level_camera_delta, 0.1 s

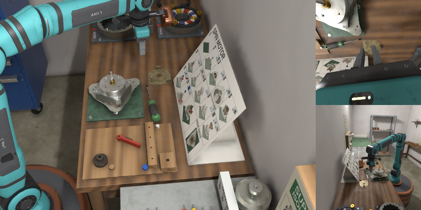R -75 842 1094, 0 100 0, -22 0 97, 22. Camera 1801, -1 73 69, 100 1 0

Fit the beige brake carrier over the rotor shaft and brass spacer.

R542526543500510500500
